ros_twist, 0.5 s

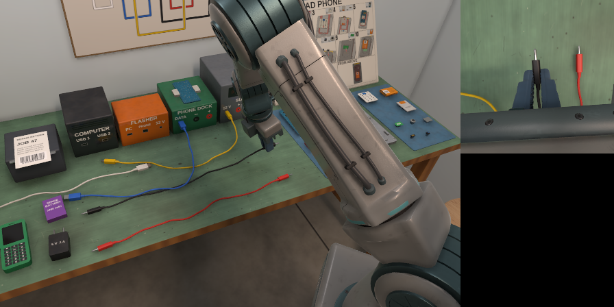R 381 -399 68, -20 -25 -95, -79 61 0, 9. Base. Camera 217 328 718, 25 -69 -68, -92 -39 5

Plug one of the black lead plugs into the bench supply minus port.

twist: {linear: {x: -0.157, y: 0.096, z: 0.140}, angular: {x: 0.04, y: -0.02, z: 0.24}}
gripper: {position: 0.000}
cmd_vel: {linear: {x: 0.000, y: 0.000}, angular: {z: 0.000}}
